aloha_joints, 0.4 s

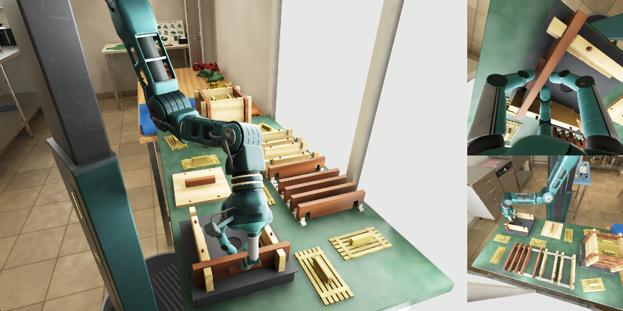R joints 91 22 79 -23 -67 -153, 20 -476 87, -10 4 -99, 45 89 -1, 26, tips 0 -28 152, 15 9 150, -16 9 151. Torso joints 811. Base. Camera -263 -769 562, 58 64 -50, 73 -68 -2
[1.584, 0.377, 1.383, -0.403, -1.164, -2.676, 0.18, 0.000, -0.028, 0.152, 0.015, 0.009, 0.150, -0.016, 0.009, 0.151, 0.811, 0.000, 0.000, 0.000]

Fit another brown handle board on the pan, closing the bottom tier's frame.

[1.584, 0.379, 1.416, -0.398, -1.197, -2.692, 0.17, 0.000, -0.028, 0.153, 0.015, 0.009, 0.152, -0.015, 0.009, 0.152, 0.811, 0.000, 0.000, 0.000]
